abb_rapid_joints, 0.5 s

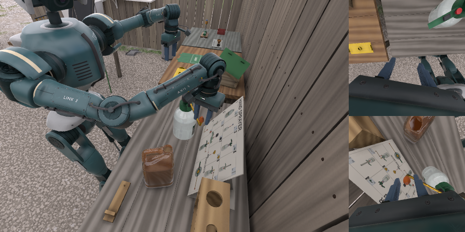R joints 80 3 -52 52 57 -112 150, 588 -69 304, -1 0 -100, -93 36 0, 36. L joints 93 74 -74 119 -79 108 -150, 359 326 345, -2 1 -100, -30 -96 0, 59. Torso joints 437. Base. Camera 594 -553 746, -16 72 -68, 97 25 3
T_ROB_R: MoveAbsJ [80.2,3.4,-51.7,51.8,57.0,-112.1,149.7], vmax, fine, tool0;
T_ROB_R: g_MoveTo 35.8;
T_ROB_L: MoveAbsJ [93.4,73.9,-73.5,119.4,-78.6,107.5,-149.8], vmax, fine, tool0;
T_ROB_L: g_MoveTo 59.0;
Set_torso [437.2];
Set_base [0.0,0.0,0.0];

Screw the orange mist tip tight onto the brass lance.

T_ROB_R: MoveAbsJ [81.5,3.1,-51.2,51.4,57.2,-113.2,149.6], vmax, fine, tool0;
Set_base [0.1,0.1,0.0];
